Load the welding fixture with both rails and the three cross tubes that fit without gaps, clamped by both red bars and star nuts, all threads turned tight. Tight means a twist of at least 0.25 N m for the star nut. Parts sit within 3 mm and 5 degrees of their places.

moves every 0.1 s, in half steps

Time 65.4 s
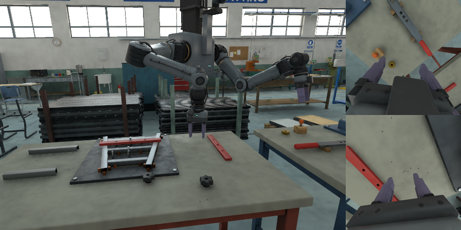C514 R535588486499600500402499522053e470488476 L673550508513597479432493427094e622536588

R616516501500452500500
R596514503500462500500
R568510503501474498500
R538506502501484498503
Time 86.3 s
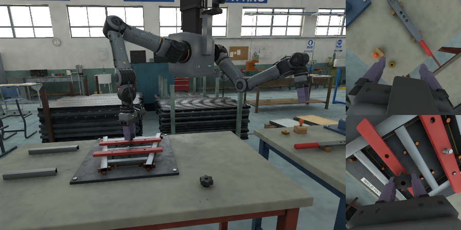C514 R449587485500600500460500408042e431454521 L673550508513597479432493427094e622536588

R500500500500612500500
R498500499499612502500e483522520
R498500499499612502500
R498500499499614502500
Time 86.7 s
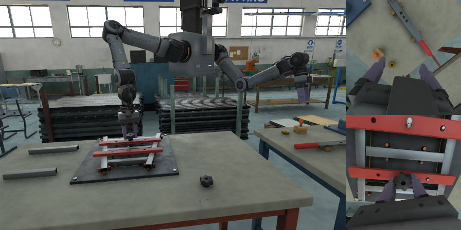C514 R449587485500600500404500471042e427458525 L673550508513597479432493427094e622536588

R498500499499614502500e489520519
R497500498499614502500
R497500498499614502500e488524521
R497500498499612502500
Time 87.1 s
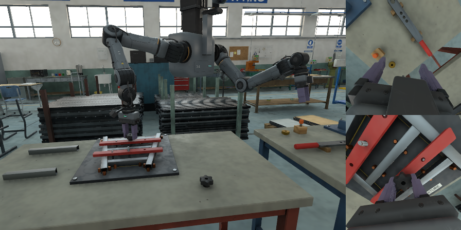C514 R449587485500600500416500555042e425463530 L673550508513597479432493427094e622536588

R497500498500614500500e490524517
R495500497500614500500
R494500499500614500500e490524520
R494500499500612500500
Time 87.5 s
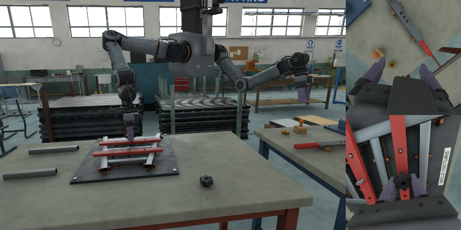C514 R449587485500600500478500597042e423468534 L673550508513597479432493427094e622536588

R494500499500612500500e493528517
R496500500500614500500
R495500501500614500500e494528518
R495500501500614500500
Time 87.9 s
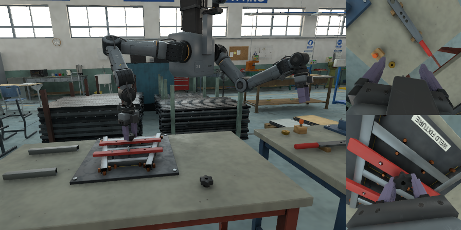C514 R449587484500600500568500573042e421474537 L673550508513597479432493427094e622536588

R495500501500614500500e495526516
R495500501500614500500e495530520
R496500502500614500500
R496500502500612500500e495528516
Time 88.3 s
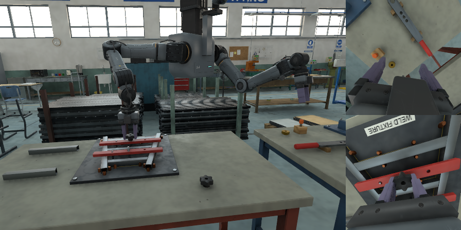C514 R449587484500600500600500494042e420480540 L673550508513597479432493427094e622537588

R496500502500612500500
R496500502500588500516e498524515
R498500503500542500500
hold
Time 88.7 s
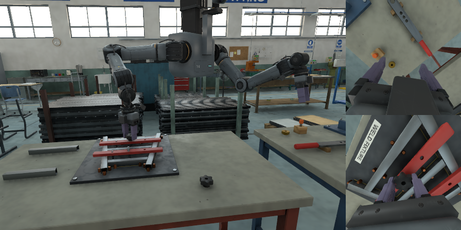C514 R449587484500600500584500446045e420485543 L673550508513597479432493427094e622536588

hold
hold
hold
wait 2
R500500500500452500500
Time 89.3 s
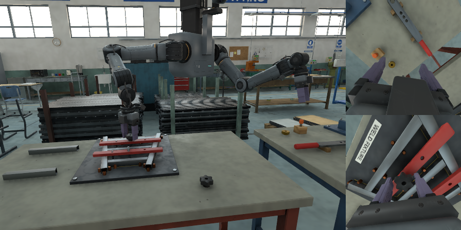C514 R448587485500600500587500451058e420485543 L673550508513597479432493427094e622536588

R500500500500402500500e501474487
R501500498500388500500
R500500500500388500500e503474488
R500500500500386500500
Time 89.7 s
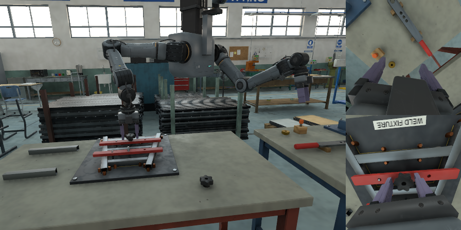C514 R448587485500600500594500534058e420479540 L673551508513597479432493427094e622536588

R500498500500386500500e505474484
R500498500500386500500
R500502500500388500500e505476484
R500500500500388500500
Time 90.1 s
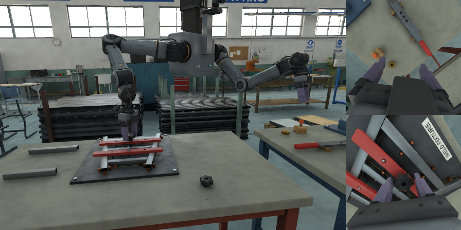C514 R449587484500600500545500590058e421473536 L673550508513597479432493427094e622536588

R500500500500388500500e506476485
R500500500500386500500
R500500500500386500500e507476483
R500500500500388500500
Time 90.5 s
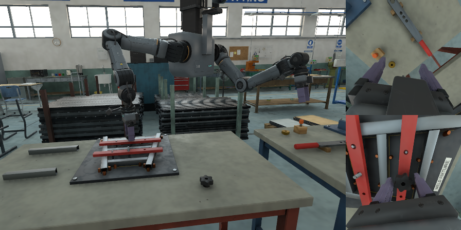C514 R449587484500600500450500587058e423467532 L673550508513597479432493427094e622536588

R500500500500388500500e509478485
R500500500500386500500
R500500500500386500500e510478483
R500498500500388500500
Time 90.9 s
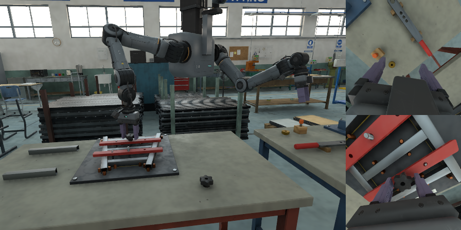C514 R449587485500600500404500528058e426462528 L673550508513597479432493427094e622536588

R500500500500388500500e510480483
R500500500500388500500
R500500500500386500500e512480484
R500500500500386500500
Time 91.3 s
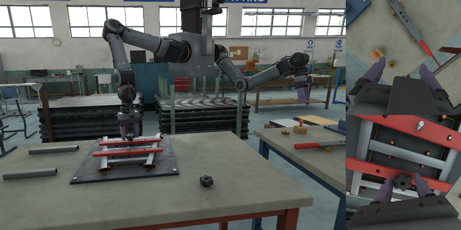C514 R449587484500600500417500445058e428457524 L673550508513597479432493427094e622536588

R500500500500388500500e512484484
R500500500500388500500
R500500500500396500460
R500500500500436500460e507492492
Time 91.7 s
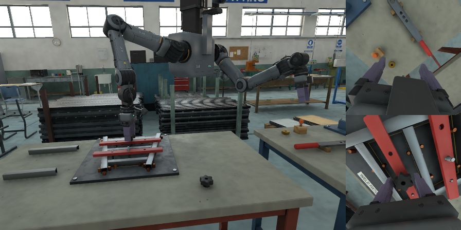C514 R448587485499600500492500400058e432453520 L673550508513597479432493427094e622536588

R500500500500478500460
hold
hold
R500500500500500500460
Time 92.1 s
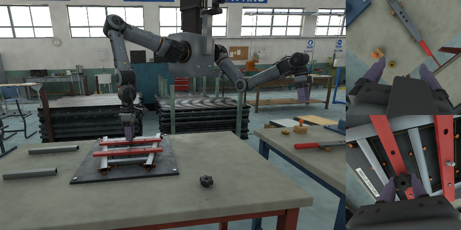C514 R449587484499600500496500400042e432453520 L673550508513597479432493427094e622536588

R500500500501508498490
R500500500501548498490
R500500500500592500490e486516515
R500500500500610500500
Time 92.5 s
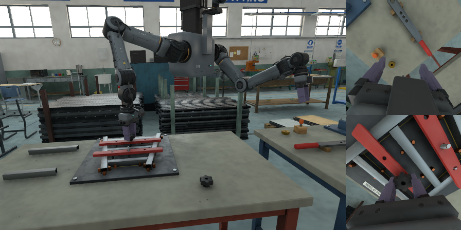C514 R449587485500600500451500413042e430455522 L673550508513597479432493427094e622536588

R498500499500612500500
R498500499500614500500e486520520
R498500499500614500500
R498500499500614500500e488522521
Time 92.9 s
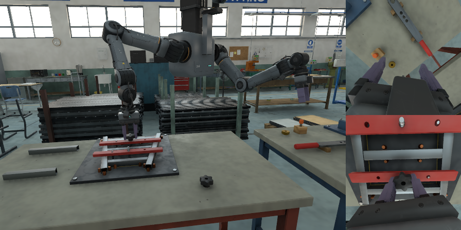C514 R449587485500600500404500471042e427459525 L673550508513597479432493427094e622536588

R497500498500614500500
R497500498500612500500e487520522
R497500498500612500500
R497500498499614502500e487524522
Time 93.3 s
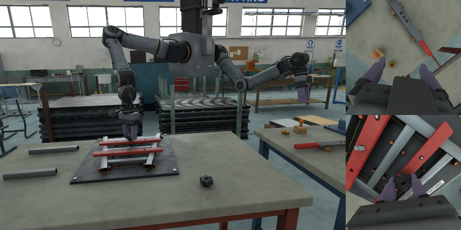C514 R449587485500600500416500554042e425463529 L673550508513597479432493427094e622536588

R497500498499614502500
R495500497499614502500
R494500499499614502500e489524522
R494500499499614502500
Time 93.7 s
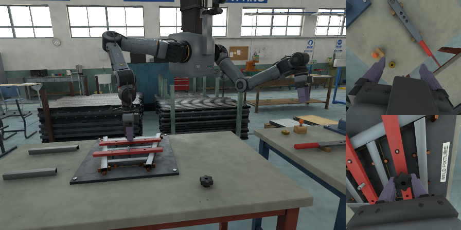C514 R449587484500600500488500599042e423469534 L673550508513597479432493427094e622536588

R494500499499614502500e493526517
R495500501499614502500
R495500501499614502500e494526518
R495500501499612502500
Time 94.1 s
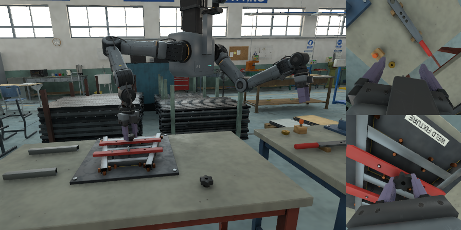C514 R449588484500600500569500573042e421475537 L673550508513597479432493427094e622536588

R495500501499612502500e495530520
R495500501499614502500
R496500502502614501500e497528517
R496500502502614501500
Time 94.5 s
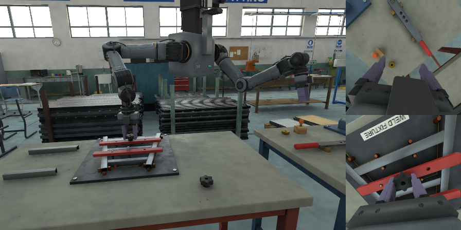C514 R449588484500600500599500484042e420481541 L673550508513597479432493427094e622536588

R496500502502606501516e498526511
R498500503500566500500
hold
R499498502502502501500
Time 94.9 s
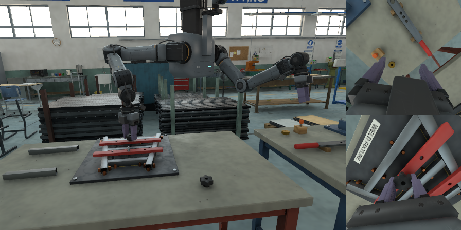C514 R449588484500600500584500446043e420485543 L673550508513597479432493427094e622537588

hold
hold
R500500500500492500500
R500500500500452500500
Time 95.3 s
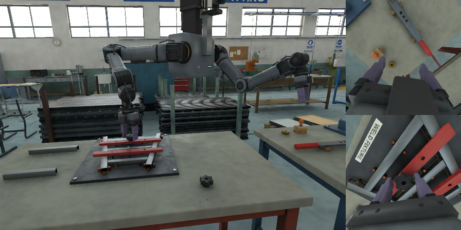C514 R448587485500600500588500453058e420484543 L673550508513597479432493427094e622537588

R500500500500412500500e501480491
R500500500500396500500
R500500500500392500500e502476489
R500500500500390500500
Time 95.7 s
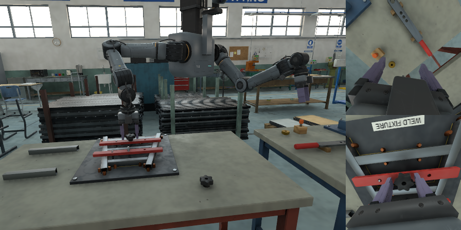C514 R448587484500600500598500520058e420479540 L673550508513597479432493427094e622536588

R500502500500390500500
R500500500500392500500e506474482
R500498500500392500500e504480489
R500500500500392500500
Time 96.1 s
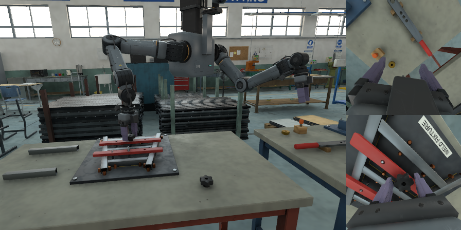C514 R448588485500600500541500591058e421473537 L673550508513597479432493427094e622536588

R500500500500392500500e506476485
R501500498500392500500
R500500500500392500500e507478483
R500500500500392500500
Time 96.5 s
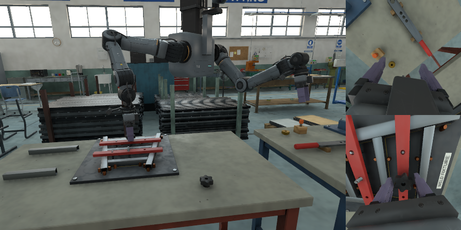C514 R448588484500600500460500592058e423468533 L673550508513597479432493427094e622536588

R500500500500390500500e508478482
R500500500500390500500
R500500500500392500500e509480485
R500500500500392500500
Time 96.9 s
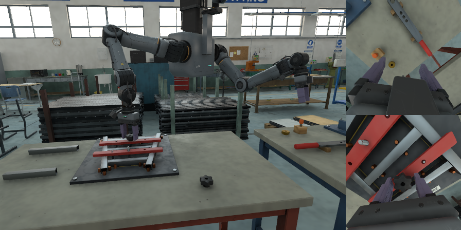C514 R448588484500600500405500531058e425463529 L673550508513597479432493427094e622536588

R500498500500392500500e511478486
R500498500500392500500
R500500500500400500500e509484485
R500500500500438500500
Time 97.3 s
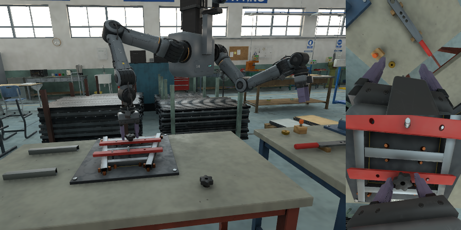C514 R449587484500600500410500457058e428458525 L673550508513597479432493427094e622536588

hold
R500500500500498500500
R500500500500500500500
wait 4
R499500502
hold
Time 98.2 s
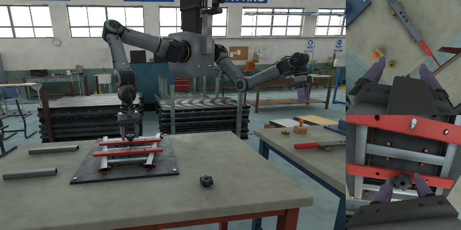C514 R448587485500600500411500454058e428458525 L673550508513597479432493427094e622536588

hold
hold
R500500500500500500460
R500500500500500500460
R500500500500500500460
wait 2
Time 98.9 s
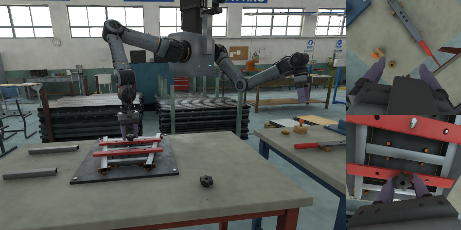C514 R448587485500600500411500454049e428458525 L673550508513597479432493427094e622536588

R500500500500500500460
R498500499500500500490
R498500499500500500490
R498500499500524500490
R498500499500568500500e493514512
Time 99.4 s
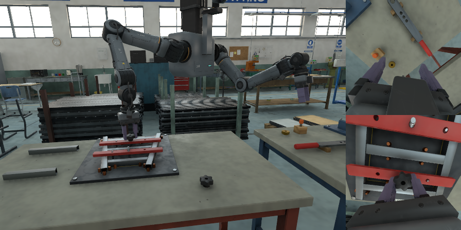C514 R449588485500600500408500460042e428458525 L673550508513597479432493427094e622536588

R497500498500596500500
R497500498500604500500e489520519
R497500498499608502500
R497500498499608502500e488524521
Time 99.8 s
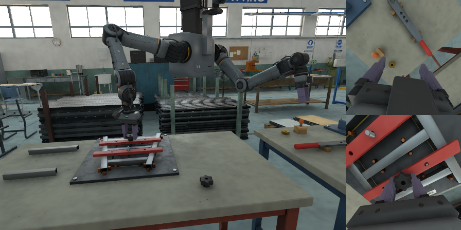C514 R449588485500600500406500535042e425462529 L673550508513597479432493427094e622536588

R495500497500606500500
R494500499500606500500
R494500499499608502500e491524515
R494500499499608502500
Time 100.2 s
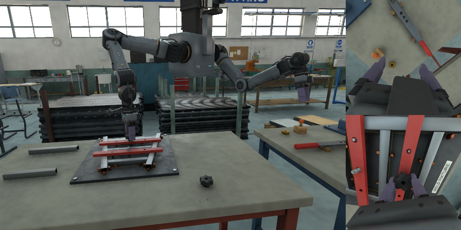C514 R449588485500600500461500592042e423467532 L673550508513597479432493427094e622536588

R493500500500606500500e493526517
R493500500500606500500
R492500502500608500500e493526519
R492500502500608500500
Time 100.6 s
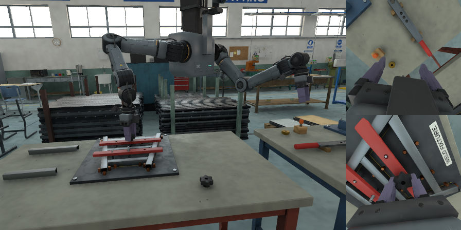C514 R449588484500600500540500592042e422472536 L673550508513597479432493427094e622536588

R493500503500606500500e494528522
R493500503500606500500
R493500503500604500500e495526520
R495500504500598500500
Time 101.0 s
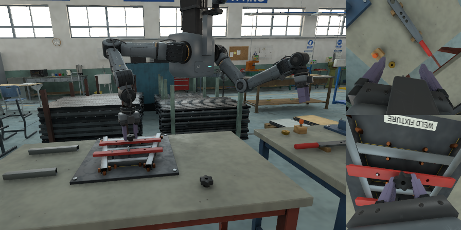C514 R449588484500600500594500535042e421478539 L673550508513597479432493427094e622537588

R494500506500586500500e497524512
R495500504500574500500e496520514
R495500504500564500500
R497500505500550500500
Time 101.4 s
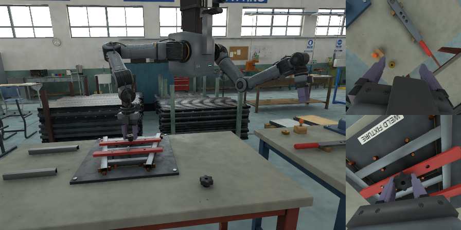C514 R449588484500600500598500480042e420482541 L673550508513597479432493427094e622536588

R497500505500538500500
R497500505500528500500
R497500505502518501500
hold
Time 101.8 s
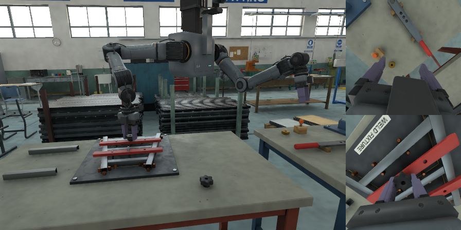C514 R449588484500600500593500464042e420483542 L673550508513597479432493427094e622536588

hold
R497500505500508500516
hold
hold
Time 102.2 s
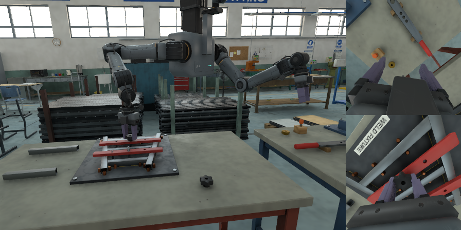C514 R449588484500600499593500462042e420483542 L673550508513597479432493427094e622536588

hold
hold
hold
R503496499
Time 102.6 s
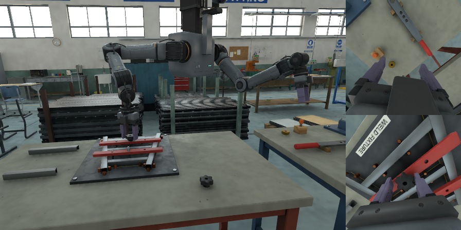C514 R448588485500600500592500461058e420483543 L673550508513597479432493427094e622536588

R504478498500500500500
R506458494502494501500e502474497
R529452471502472501500e506466462
R560458442500448500500e514472425
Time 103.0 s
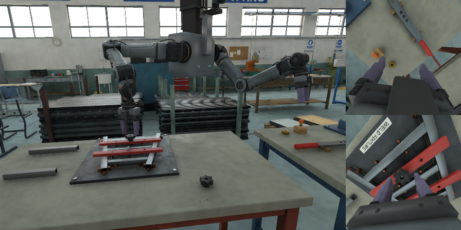C514 R450581484499600500594501465058e420478539 L673551508513597479432493427094e622536588

R581476422501432498500e525492399 Le500498500
R590494411500422500500e535504386
R591502412500418500500e548516384
R591502412500420500500e556516389
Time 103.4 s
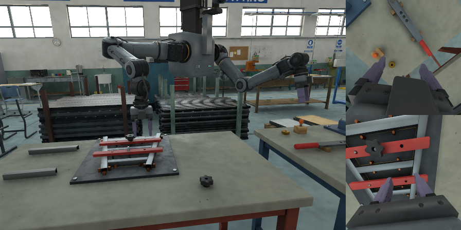C514 R470577464500600500596500526058e428478515 L673550508513597479432493427094e622536588

R591506412500420500500
R591508412500420500503
R591512412500418500500
R591516412500420500504
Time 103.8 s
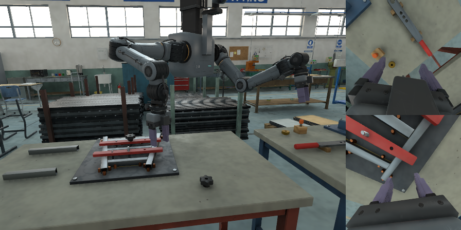C514 R488579446500600501569500573058e445482493 L673550508513597479432493427094e622536588

R590522414499420502500
R590524414497420501506
R589524413498420499500e612520436
R586526414500422500500e627516443
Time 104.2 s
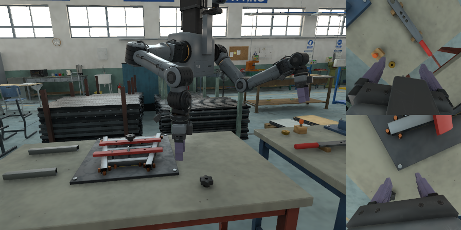C514 R511585425500600501506499600064e468488477 L673550508513597479432493427094e622536588

R586524414498424499500
R578524423498428499500
R558518441497446501500
R538510460497464501503
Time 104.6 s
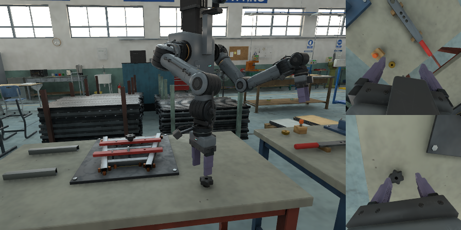C514 R528589409500600501455499589064e497493469 L673550508513597479432493427094e622536588

R516504477497482501500
hold
hold
hold
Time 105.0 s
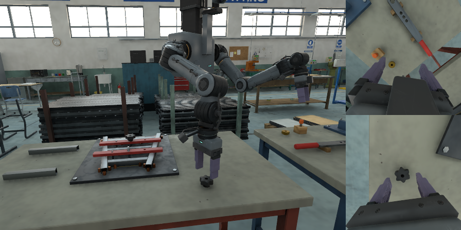C514 R530590406500600500448500586067e503494469 L673550508513597479432493427094e622536588

R500500500500500500500
hold
hold
R498518499
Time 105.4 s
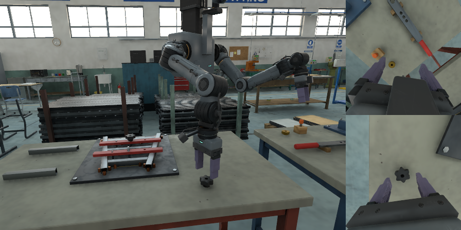C514 R530590406500600500448500585067e503494469 L673550508513597479432493427094e622536588

R499538497
R503546499
R501542498500502500460
R498524499500502500460
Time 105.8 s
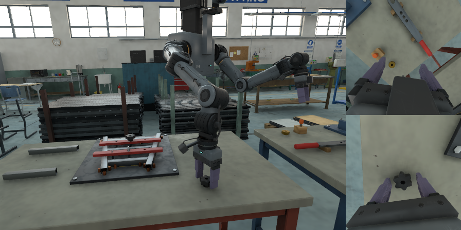C514 R530600406500600500449500586067e510500470 L673550508513597479432493427094e622536588

R500508500500500500460
hold
hold
R500500500500500500460
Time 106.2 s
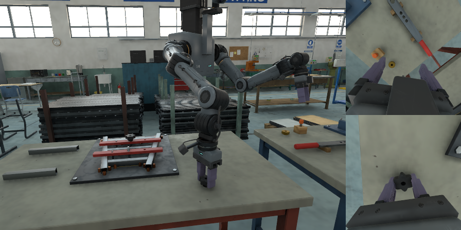C514 R530600405500600500449500586042e510501471 L673550508513597479432493427094e622536588

R500500500500500500490
R500500500500500500490
R500496500500500500490
R500476500
R500450500
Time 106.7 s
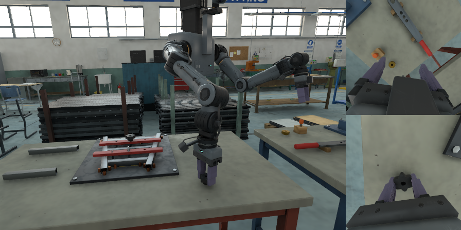C514 R531596406500600500449500586042e509499470 L673550508513597479432493427094e622536588

R496422500500498500500e452442490
R489404507500490500500
R460418525502462501500
R429444546502434501500
